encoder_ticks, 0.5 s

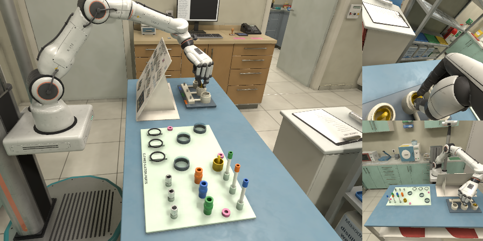R joints -25 34 76 -65 77 70, 743 172 77, 3 -5 -100, 66 -75 6, 0, tips 21 54 176, 23 80 178, 9 64 89, -15 61 79, -31 59 72. Torso joints 450. Base. Camera 440 -939 541, 15 84 -52, 99 -16 4
1761,2434,2909,1309,2923,2840,0,21,54,176,23,80,178,9,64,89,-15,61,79,-31,59,72,450,0,0,2048

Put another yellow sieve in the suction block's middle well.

1761,2435,2909,1309,2922,2841,14,21,40,177,22,91,178,9,62,100,-14,58,90,-31,56,81,450,0,0,2048
